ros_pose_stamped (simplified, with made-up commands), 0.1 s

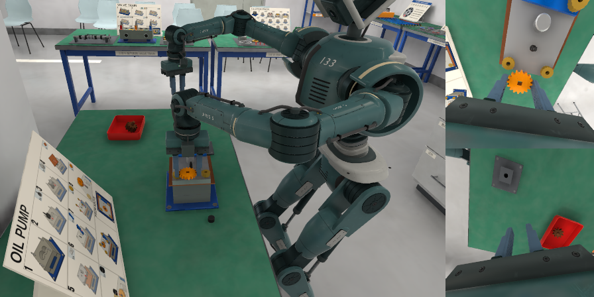R 515 -313 204, 0 0 -100, 88 47 0, 27. L 507 126 135, 1 0 -100, -100 2 -1, 49. Base. Camera 544 818 638, -16 -84 -52, -99 16 4
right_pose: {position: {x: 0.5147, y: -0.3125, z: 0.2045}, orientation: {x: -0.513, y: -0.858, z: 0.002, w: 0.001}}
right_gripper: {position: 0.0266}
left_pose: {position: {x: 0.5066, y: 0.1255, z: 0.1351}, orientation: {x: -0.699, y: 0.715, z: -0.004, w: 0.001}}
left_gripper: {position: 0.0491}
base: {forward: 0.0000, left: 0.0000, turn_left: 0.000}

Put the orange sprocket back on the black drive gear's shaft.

right_pose: {position: {x: 0.5147, y: -0.3130, z: 0.2040}, orientation: {x: -0.513, y: -0.858, z: 0.002, w: 0.001}}
left_pose: {position: {x: 0.4987, y: 0.0829, z: 0.1601}, orientation: {x: -0.703, y: 0.712, z: -0.004, w: -0.003}}
left_gripper: {position: 0.0393}
base: {forward: 0.0000, left: -0.0001, turn_left: 0.000}
